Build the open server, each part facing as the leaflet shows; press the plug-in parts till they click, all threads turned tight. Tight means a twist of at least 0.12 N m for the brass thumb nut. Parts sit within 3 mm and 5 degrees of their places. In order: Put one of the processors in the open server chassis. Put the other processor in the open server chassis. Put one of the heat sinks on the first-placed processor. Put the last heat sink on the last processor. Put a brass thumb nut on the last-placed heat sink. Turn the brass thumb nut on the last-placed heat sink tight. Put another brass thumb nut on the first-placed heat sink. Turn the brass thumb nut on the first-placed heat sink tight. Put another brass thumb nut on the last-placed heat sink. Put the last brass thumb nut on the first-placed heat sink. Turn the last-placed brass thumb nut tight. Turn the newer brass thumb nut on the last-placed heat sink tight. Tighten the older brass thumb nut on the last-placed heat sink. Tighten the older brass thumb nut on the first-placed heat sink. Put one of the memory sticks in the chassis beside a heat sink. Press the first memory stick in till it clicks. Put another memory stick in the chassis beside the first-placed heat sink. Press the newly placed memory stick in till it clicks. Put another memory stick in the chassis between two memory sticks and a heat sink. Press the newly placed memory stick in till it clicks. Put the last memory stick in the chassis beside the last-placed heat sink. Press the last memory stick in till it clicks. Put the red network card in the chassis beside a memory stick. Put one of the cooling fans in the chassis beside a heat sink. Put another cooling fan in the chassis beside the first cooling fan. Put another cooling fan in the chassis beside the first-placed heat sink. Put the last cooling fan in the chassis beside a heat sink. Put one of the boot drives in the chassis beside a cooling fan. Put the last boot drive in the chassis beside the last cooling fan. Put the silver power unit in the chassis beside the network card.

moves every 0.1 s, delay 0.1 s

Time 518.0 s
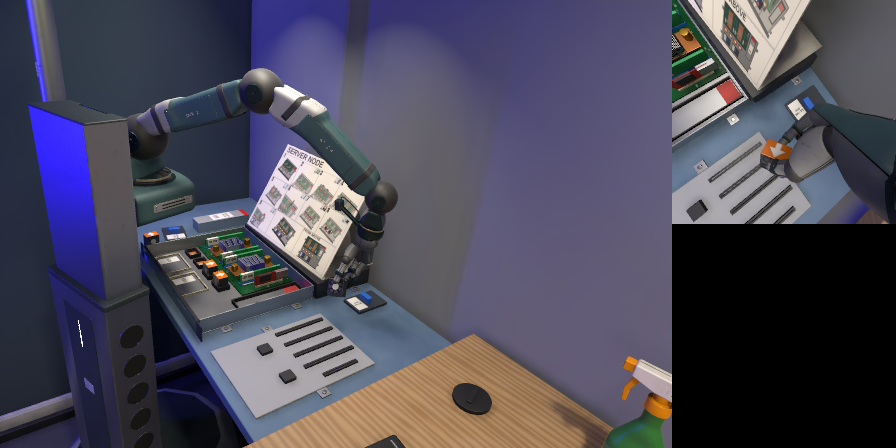C524 R515643492449573454532565569012t516527624i516564625m507545563e463538511

R483491514509474511500
R483491514510474512500
R484491513511475512500
R484491513512475511500
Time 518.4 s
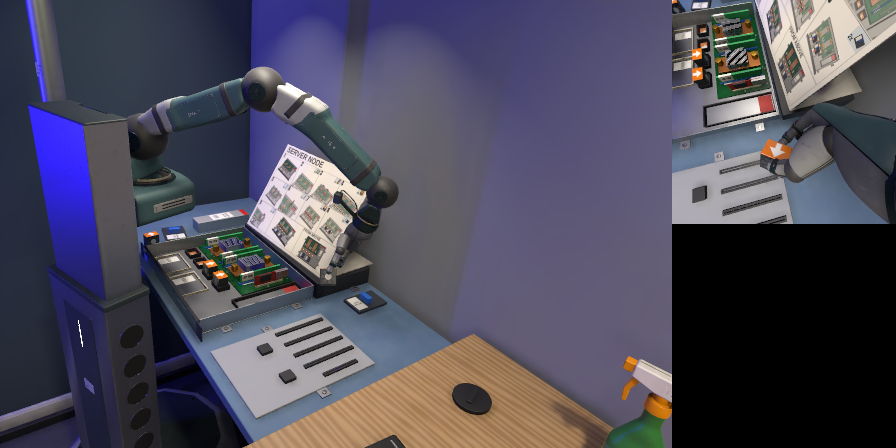C524 R509639498457573447492555583012t516527624i516564625m507545563e464537515

R483491513512475511500
R483490513513476511500
R484490513514477512500
R484491512515478512500
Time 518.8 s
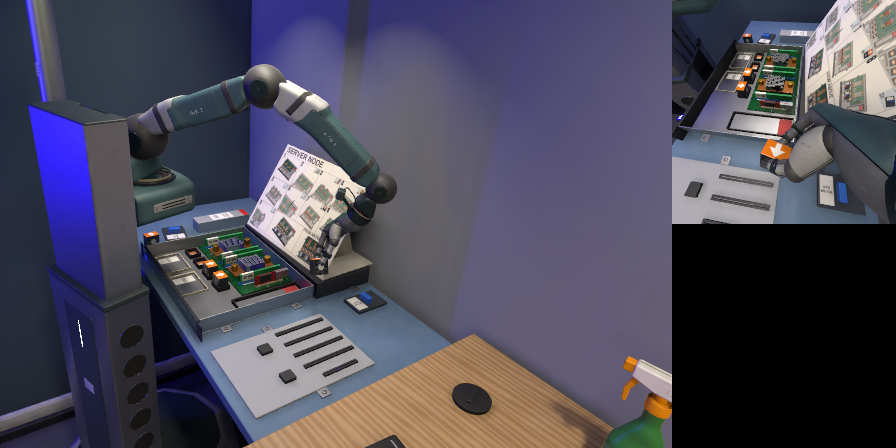C524 R502635504465578448454534582012t516527624i516564625m507545563e464536518

R483491512516478512500
R484491512516479511500
R487492510514483510500
R490494507511488508500
